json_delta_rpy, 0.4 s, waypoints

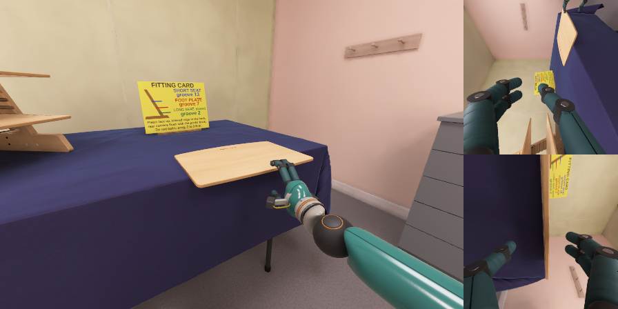R 584 -377 -6, 98 -21 0, 0 0 100, 79, tips 0 -49 145, 12 48 147, -12 48 147. L 491 229 211, 63 -77 -2, 3 4 -100, 25, tips 0 4 152, 12 -38 147, -12 -38 147. Base. Head -26 19. Camera 184 -40 242, 85 -41 -32, -43 -90 0

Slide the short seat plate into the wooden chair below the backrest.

{"right": {"position": {"x": 92.6, "y": -20.7, "z": -1.8}, "thumb": {"thumb_x": 0.0, "thumb_y": -0.3, "thumb_z": 0.0}, "index": {"index_x": 0.0, "index_y": 0.2, "index_z": 0.0}, "middle": {"middle_x": 0.0, "middle_y": 0.4, "middle_z": 0.0}}, "left": {"position": {"x": 0.2, "y": 0.2, "z": -0.3}, "thumb": {"thumb_x": 0.0, "thumb_y": -0.6, "thumb_z": -0.3}, "index": {"index_x": 0.0, "index_y": -0.3, "index_z": -0.3}, "middle": {"middle_x": 0.0, "middle_y": 0.2, "middle_z": 0.0}}, "head": {"pan": -0.1, "tilt": 0.0}}
